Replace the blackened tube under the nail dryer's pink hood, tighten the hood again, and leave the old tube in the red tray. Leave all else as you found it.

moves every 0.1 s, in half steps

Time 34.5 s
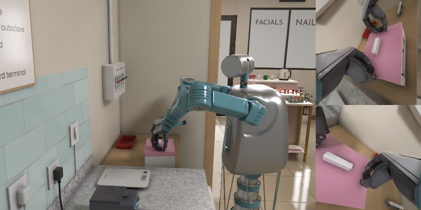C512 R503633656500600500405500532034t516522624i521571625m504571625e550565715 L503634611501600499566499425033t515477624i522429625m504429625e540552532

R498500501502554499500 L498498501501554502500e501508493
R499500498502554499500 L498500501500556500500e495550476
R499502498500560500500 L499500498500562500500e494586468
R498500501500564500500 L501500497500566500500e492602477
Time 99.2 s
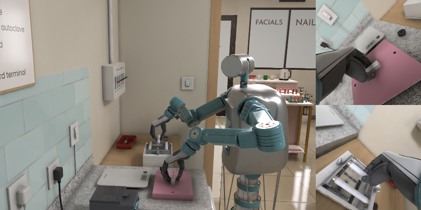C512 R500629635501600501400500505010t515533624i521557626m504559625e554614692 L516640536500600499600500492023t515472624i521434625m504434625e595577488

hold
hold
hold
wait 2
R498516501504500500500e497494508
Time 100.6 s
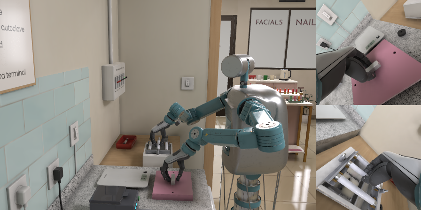C512 R500637635500600502400500505010t515533624i521557626m504559625e554612696 L516640536500600499600500492023t515472624i521434625m504434625e595578488

R500508504489500501500
R499508503491500500500
R500506500
hold
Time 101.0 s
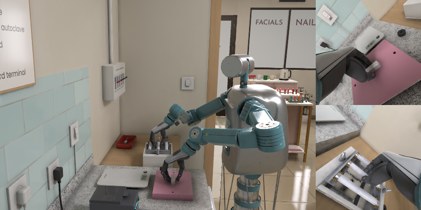C512 R500639635500600496400500505010t515533624i521557626m504558625e556614698 L516640536500600499600500492023t515472624i521434625m504434625e595578488

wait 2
R500502500t504527489i499481492m500492497
R500504500t506540479i498472485m500487494
R500508500t506543476i498470483m501486493
R500512500i497470483m501486493
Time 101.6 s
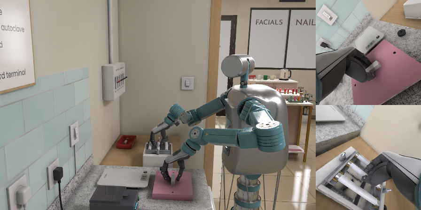C512 R500639635500600496400500505009t515534624i521557626m504558625e556615698 L516640536500600499600500492023t515472624i521434625m504434625e595578488

R501516502
R500522500
R500524500
R500528500t506543476m501485493
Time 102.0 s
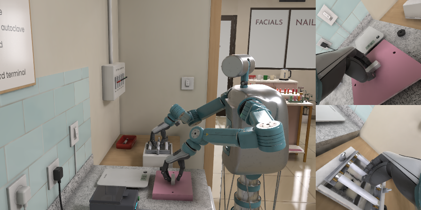C512 R500639635499600495400499505009t515533624i522556626m504557625e556615698 L516640536500600499600500492023t515472624i521434625m504434625e595578488

R500530500
hold
R500530500501500497500
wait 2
R500518500
R500508500
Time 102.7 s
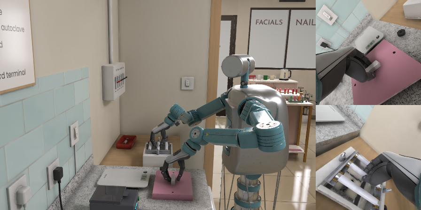C512 R500639635499600496400500505008t515533624i522556626m504557625e556615698 L516640536500600499600500492023t515472624i521434625m504434625e595578488

R500502500
R500496500
hold
hold
Rt504534484i497477489m501489494 Lt500498500i500503500m500503500
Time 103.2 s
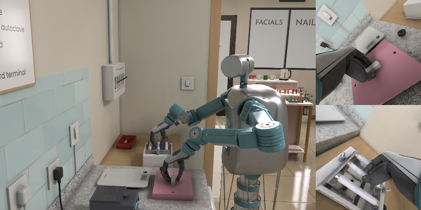C512 R500639635500600496400501505008t515533624i522556626m504557625e556615698 L516640536500600499600500492023t515472624i521434625m504434625e595578488

Rt501512496i499492497m500496498 Lt500495500i500505500m500505500
Rt500499500i500501500m500501500 Li500505500m500505500
Rt500499500 Lt500496500i500505500m500505500
Rt500499500i500501500m500502500 Lt500499501i500506500m500506500
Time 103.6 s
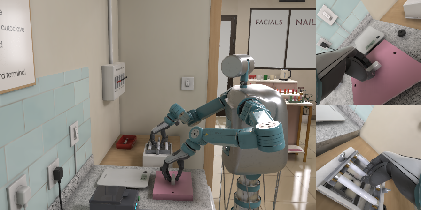C512 R500638635500600496400500505013t515531624i522558626m504559626e556615698 L516640536500600499600500492014t515468624i521439626m504439626e595578488

Rt500499500i500502500m500502500 Lt500499499i500502499m500501499
Rt500496499i500506499m500505499 Lt501494498i500503498m500501498
Rt500491500i499511499m500509500 Lt501489496i500504498
Rt500494500i499509500m500508500 Lt501490497m500502499
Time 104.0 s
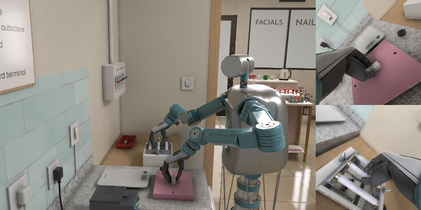C512 R500638635500600496400500505022t515527624i522564625m504564625e556615698 L516640536500600499600500492012t515468624i521440625m504440625e595578488

Ri499505500
Lt501492498m500503499
hold
R500498500
R500488500t500501500m500501500
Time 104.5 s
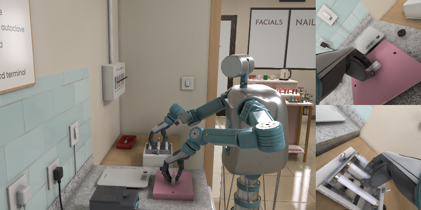C512 R500638635500600496400500505030t515524624i521569625m504569625e556614698 L516640536500600499600500492012t515467624i521440625m504440625e595578488

R500478500500498500500
R500468500500492500500
R500464500500484500500
R500466500504474500500
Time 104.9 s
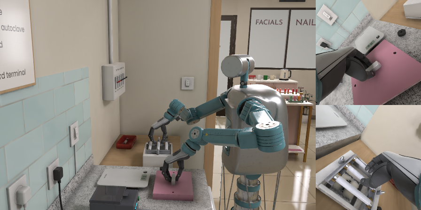C512 R500631635500600496400500497030t515524624i521569625m504570625e555612699 L516640536500600499600500492012t515467624i521440625m504440625e595578488

R500470500509464500500e489472518 L500496500
R499482498507450501500e496476530 L500478500
R500494500503436501500 L501454502
R501500502500418500500 L500424504
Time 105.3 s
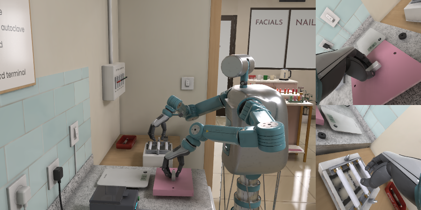C512 R500628635500600501406500465030t515525624i521569625m504570625e554607704 L516636536500600499600500492012t515467624i521440625m504440625e596578488

R501500502500406500500 L498406514
R500500500498402501500 L492414545
R498498501497400499500 L488440580
R498500501499400498500 L484468604
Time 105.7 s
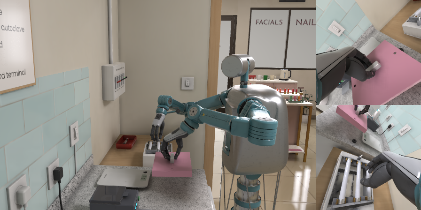C512 R500628636500600501457501410030t515525624i521569625m504570625e554604709 L514619548500600499600500492012t515467624i521440625m504440625e589573489

R500500500500400500500 L481486612500498500500e389444542
R501500497498410501500 L482496614e386442554
R501498502498424501500 L484498613
R506500522498448501500 L485500615
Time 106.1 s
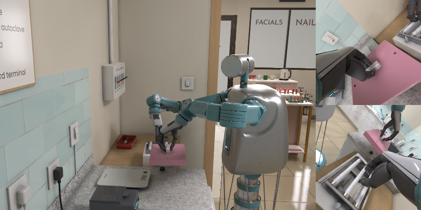C512 R500628636500600500510500400030t515525624i521569625m504570625e549598700 L511618568500600499600500493012t515467624i521440625m504440625e566562500

R510502546501466502500 L483500616500498500500
R513502571501472502500 L483498616e408470597
R515502586500470500500 L483498616e421470605
R516504592500466500500 L485500615
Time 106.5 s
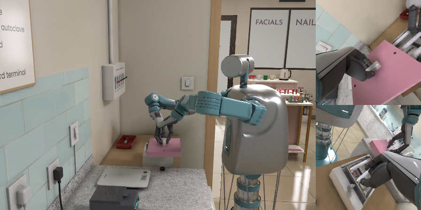C512 R503629651500600499536500407030t515525624i521569625m504570625e550597705 L507618595501600498600499494012t515467624i521440625m504440625e546555520

R517504594502466499500 L485500615
R516502592502466499500 L483498616501498502500
R518502591502466499500e510474541 L482498614e460494613
R518502591500466500500e511460548 L484500613e470496613
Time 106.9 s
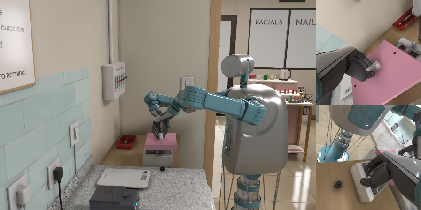C512 R506629670500600500558500418030t515525624i521569625m504570625e552595713 L503618619500600498600500495012t515467624i521440625m504440625e535554543

R517502589500468500500e512456545 L484500609500500500500e479502609
R514502573500472500500e509464533 L488502589e488508589
R509502553502480499500e506472522 L491506566e493510562
R506500528502490499500 L495506533503500501500e497506532
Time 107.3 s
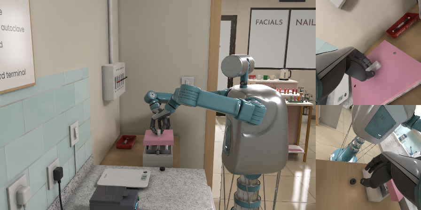C512 R509630684500600500571500430030t515525624i521569625m504570625e554587721 L501619636501600498600499495012t515467624i521440625m504440625e532555562

hold
R500500500
hold
hold
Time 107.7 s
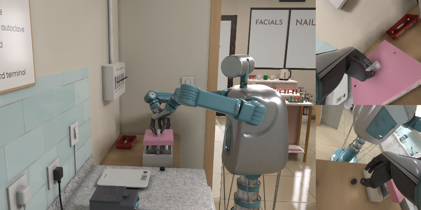C512 R509630684500600500571500430030t515525624i521569625m504570625e554587721 L501619636500600499600500495012t515467624i521440625m504440625e532555563

hold
hold
L500514500501500502500
L499530498503500503500
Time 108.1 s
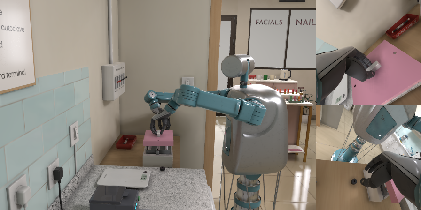C512 R509629684500600500571500430030t515525624i521569625m504570625e554587721 L501620636500600499600500495012t515467624i521440625m504440625e532556563

L499538498
L499536498503500501500
L500532500
L500528500
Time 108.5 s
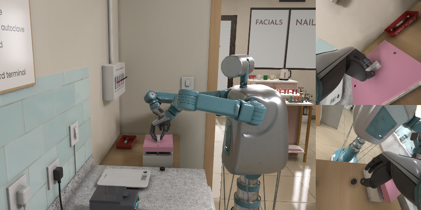C512 R509630684500600500571500430030t515525624i521569625m504570625e554587721 L501628636499600501600501495012t515467624i521440625m504440625e531560563

L500522500
L500520500t500493498i499506498
L500518500
L500516500
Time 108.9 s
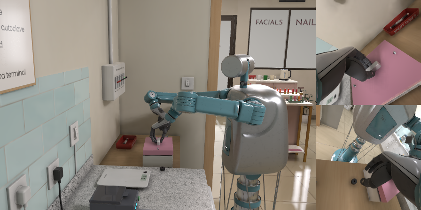C512 R509630684500600500571500430030t515525624i521569625m504570625e554587721 L501632636499600501600501495012t515467624i521440625m504440625e531563563

L500510500
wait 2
Rt500497500i500503500m500502500 L500502500t500494499i500504499m500502500
Lt500498500i500501500m500501500
Ri500502500 Lt500501500i500499500m500499500
Li500499500m500498500
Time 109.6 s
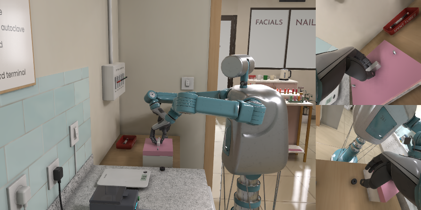C512 R509630684500600500571500430035t515522624i521572625m504571625e554587721 L501633636499600501600501495014t515468624i521439625m504439625e531564563

Lt500502500i500498500m500498500
Lt500502500i500497500m500497500
Lt500506500i500494500m500494500
Lt500508500i500491500m500491500
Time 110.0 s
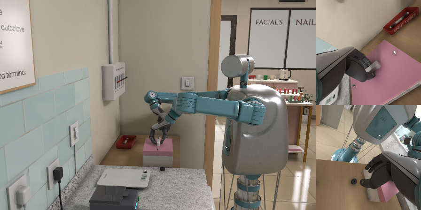C512 R509630684500600500571500430035t515522624i521572625m504572625e554587721 L501633636499600501600501495020t514471624i521436625m504435625e531564563

Lt501507500
hold
hold
hold
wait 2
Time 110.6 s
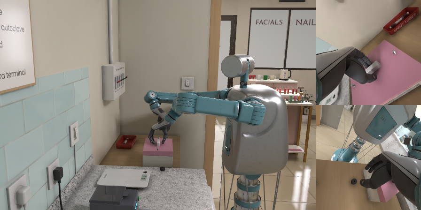C512 R509630684500600500571500430035t515522624i521572625m504572625e554587721 L501633636499600501600501495034t515478624i521429625m504428625e531564563

L500496500
R500494500 L501478497500498500500e504478498
R500490500e499486503 L500462491500494500500e506470493
R498490492e497482499 L503468468500482500500
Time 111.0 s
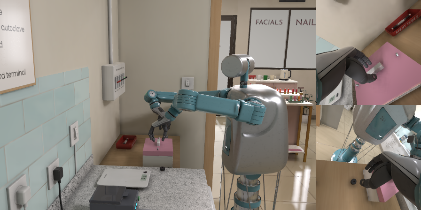C512 R509628684500600500571500430035t515522624i521572625m504572625e554586721 L501628634499600501600501498034t515478624i521429625m504428625e531561563

R497498484e495488494 L505488445500470500500
R498508481 L503498430500464500500
R498520486 L503502430499464498500
R498532492 L504500432497464499500
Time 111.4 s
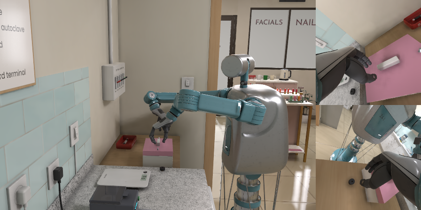C512 R509631681500600500571500430035t515522624i521572625m504572625e553585720 L502628620499600501597501523034t515478624i521429625m504428625e532559556

R498536496 L504500432497464499500
R502538499 L504500432500462500500
R502538499 L506500431499464498500e506494471
R500538500 L504500432499464498500
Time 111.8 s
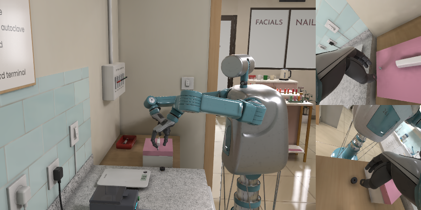C512 R509639680500600500571500430035t515522624i521572625m504572625e554589719 L503628606499600500588500548034t515478624i521429625m504428625e533559549

R498538501 L504500432499464498500
R498538501 L503500430498462501500
R500538500 L505500429497462499500
R502534499 L504504432499464498500
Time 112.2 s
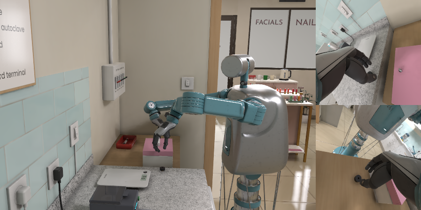C512 R509646681500600500571500430035t515522624i521572625m504572625e554593718 L504628592500600500572500569034t515478624i521429625m504428625e534560542

R500530500 L505510434499464498500e511504462
R500526500 L503528435500466500500e509510472
R500522500 L504546441500468500500e505524478
R500516500 L503556463499480498500
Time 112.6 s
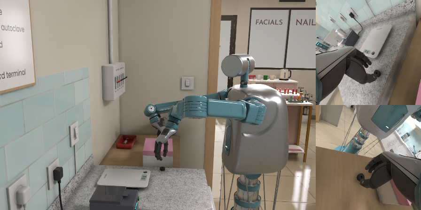C512 R509651681500600500571500430035t515522624i521572625m504572625e554595716 L504633580500600500556500583034t515478624i521429625m504428625e536562535

R500514500 L501552484
L499532498
hold
L500500500501500502500
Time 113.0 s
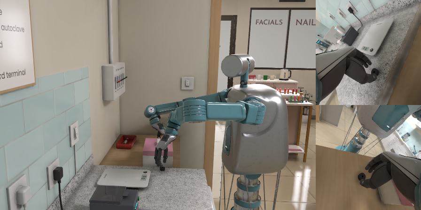C512 R509653681500600500571500430035t515522624i521572625m504572625e554596716 L505640578501600500553500585034t515478624i521429625m504428625e536567535

L500500500
hold
hold
R500514500 L500514500
R500528500 L500528500
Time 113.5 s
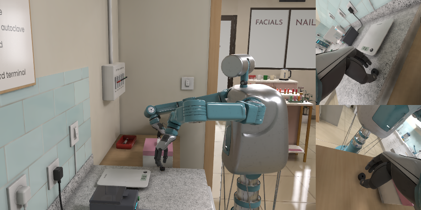C512 R509653681500600500571500430035t515522624i521572625m504572625e554596716 L504640578500600500553500585034t515478624i521429625m504428625e536567535

R500536500 L500536500
R499530498500498500500 L500532500
R502520499 L502520499
hold
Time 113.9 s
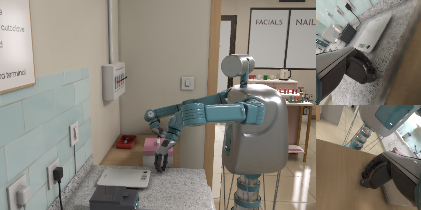C512 R509660680500600500572500431035t515522624i521572625m504572625e554599713 L505647578500600500553500585034t515478624i521429625m504428625e535571536

hold
hold
Rt500506500i500495500m500494500 Lt500495500i500506500m500506500
Rt500511500i500489500m500489500 Lt500489500i500511500m500511500
Rt500503500i500498500m500499500 Lt500496499i500503499m500502499
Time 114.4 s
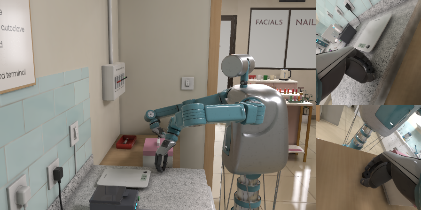C512 R509660680500600500572500431025t515527624i521567625m504566626e554599714 L505647578500600500553500585024t515473624i521434626m504434626e535571536

Rt501509498i500495499m500497499 Lt500501500i500502500m500501500
Rt501515495i499492497m500496497 Lt500497499i500504499m500503499
Rt502518495i499488497m500493498 Lt501489498i500509498m500506499
Lt501482495i500512496m500507498
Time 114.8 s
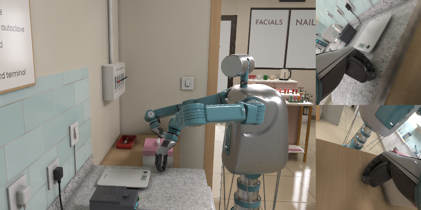C512 R509660680500600500572500431018t515532623i521564625m504565625e554599714 L505647578500600500553500585019t515471624i521438625m504436625e535571536

Lt501483495
R500490500500502500500m501494498 L500490500500498500500t500489497i500507498m500505498
R500472500500506500500 L500472500500492500500
R500446500500512500500e504474529 L500448500500486500500e502470504
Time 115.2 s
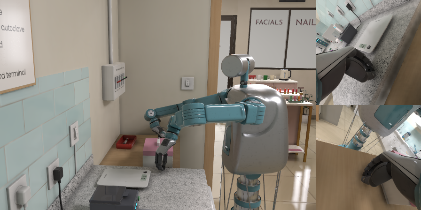C512 R509657680500600500571500429018t515532624i521564625m504565625e554598715 L505645578500600500551500586018t516470624i522439625m503436625e535570535

R500422500500516500500e506464537 L500424500498482501500e502456504
R500404500500518500500 L498414514499480498500e499444522
R500394500498518501500 L497422541499478498500i499507498m501505498e494430553
R497398488497520499500 L492446570500478500500i499506498e486440585
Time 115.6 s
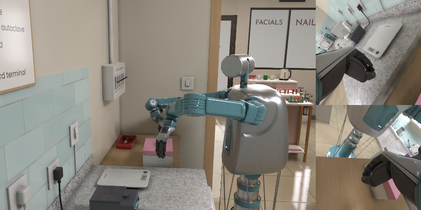C512 R509639680499600500561501421018t515532624i521564625m504565625e556590722 L504629582500600500538500592018t515470624i522439625m504436625e535559540

R489414467499520498500e502476504 L490474593500478500500e486460612
R479440439500520500500e478476475 L489494604500478500500t501488497i499507498e487486620
R469474413499518498500 L489502606500478500500t501487496i499508498m500506498
R465490410500518500500 L491500595500478500500t501485495i499509497
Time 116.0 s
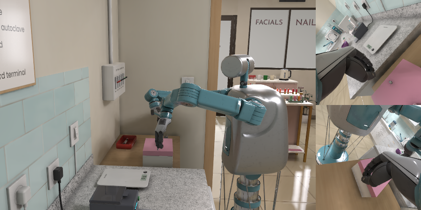C512 R505625669500600500550500413018t515532624i521564625m504565625e552584718 L502626602500600500523500597018t516470624i521439625m504436625e532555564

R475502426500520500500 L492502574500478500500t501484495i500510497
R483500453500516500500t500515496 L494500549501482502500
R493502479 L497500523m501507497
Lt500487497i499508498m501506498
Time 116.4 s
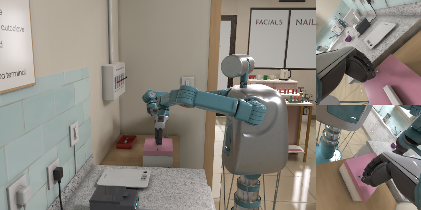C512 R501626658500600500540500409018t515531624i521564625m504565625e549585711 L501626613500600499511500599017t516470624i522439625m504436625e533559576

Lt500490497i499506498m501505498
hold
L500500500
R500500500
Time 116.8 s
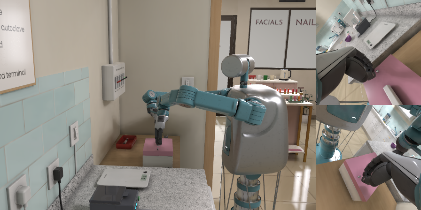C512 R501626658500600500540500409018t514531624i521564625m504565625e549585711 L501626613500600500511500599018t515470624i521439625m504436625e533559576

hold
hold
R506510504 L491510500
R510520508t502515495 L486520498
R509524509 L488522499
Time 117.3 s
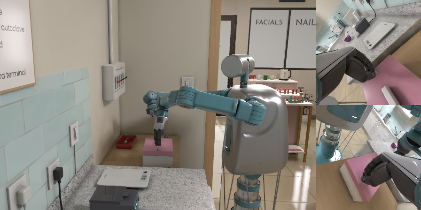C512 R502627659500600500541500409018t514531624i521564625m504565625e550586713 L500627613500600500511500599018t515470624i521439625m504436625e533560577

R502518504 L496518500
R500514500 L500514500
R500512500 L500514500
R500514500 L500514500
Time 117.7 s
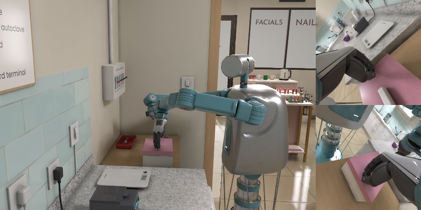C512 R502631659500600500541500409018t515531624i521564625m504565625e550588713 L499631613500600500511500599018t515470624i521439625m504436625e532562577

R500514500 L500514500
hold
hold
L500502500502500499500t501487497i499507498
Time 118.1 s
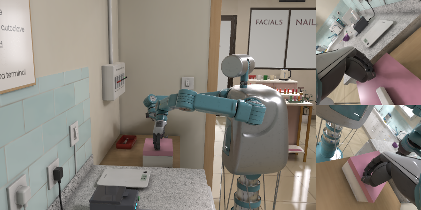C512 R502633659500600500541500409018t515532624i521564625m504565625e550589713 L499633613500600500511500599018t515471624i521439625m504436625e532563577

Lt501485496i499508497m500506498
Lt502483495i499509497
R500502500500514500500t502519493i500488496m500492497 L501502502500512500500t502480493i499512496m500508497e502490495
R500502500500540500500 L501502502500538500500t502479493
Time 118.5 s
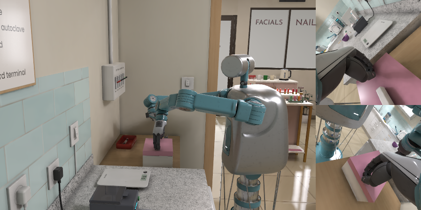C512 R502633659500600500538500407017t515532624i521564625m504565625e551589714 L499633613500600500514500599017t516470624i521439625m504437625e532563577

R502502499501568502500t502521492i500486495m500490496e536506565 L501502502500566500500
R501502497501590502500m500490497 L501502502500590500500t500483494i500511496m501507497
R501502497500600500500 L502502504500602500500t500481493i500512495e501466440
R499500498497602499500e539486557 L503502503500602500500t500479493i500513495m501507497e501484425
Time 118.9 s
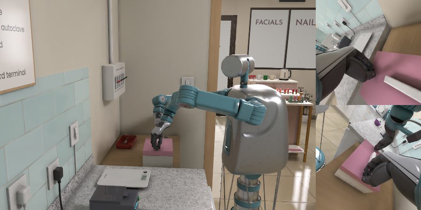C512 R503633659499600501481501402017t515532624i522563625m503565625e559590727 L499633613500600500566500575017t517470624i521439625m504437625e532557568

R499502498498600501500 L503502501500598500500
R498502496500596500500e518496520 L503502501500596500500t500480493m500508497
R498502496500596500500 L503502501500596500500
R497502497499600498500 L502502499499598498500
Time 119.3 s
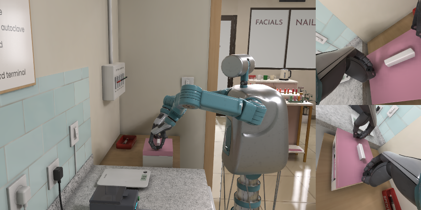C512 R503633658500600501422501437017t515532624i522563625m503565625e563588732 L500633614500600500599500515016t516469624i521439625m504437625e533555551

R497502497500606500500 L502502499499602498500e522500413
R495502498500606500500 L504502498500604500500
R495502498500604500500e473510466 L503502497502602499500e523494439
R496502500500590500500 L503502497501588497500
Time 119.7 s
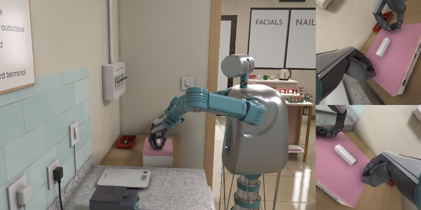C512 R502633657500600500400500505017t515531624i522562625m503564625e557590724 L501633614500600499584500445016t516469623i521439625m504436625e538554536

R496502500502572499500 L501502497500570500500
R497502499502562499500 L501502497500560500500
R497502499500560500500t503522492 L499502498499558498500e501528482
R497502499500560500500e473488451 L499502498499560498500e495566474
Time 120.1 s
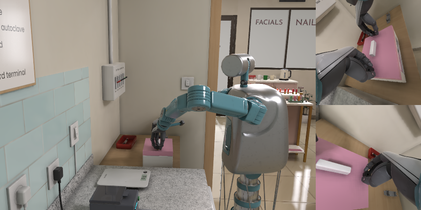C512 R501633657500600500414500551017t515531624i522562624m503564625e551592712 L501633613500600499550499413016t516469623i521439625m504436625e539555533

R497502499501562497500e471466452 L499502498502562499500t500483494i499511496m501508497e493590475
R496502502501564497500e473458451 L499502498502566499500t500480493i499512496e492592488
R496502502499578498500e475454441 L498502496500578500500e486586513
R496502502500594500500e476442428 L500502496498596501500
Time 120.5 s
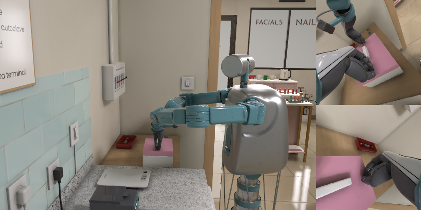C512 R501633658501600500448500585016t515531624i522562624m503564625e546585701 L501633613500600500504500400017t516469623i521439625m504437625e537572530

R496502502500604500500e478438420 L498502496500606500500
R497502503500608500500e485448419 L498502496500610500500
R497502503500608500500e494464424 L497502497500610500500
R497502503500608500500e499478426 L497502499498608501500
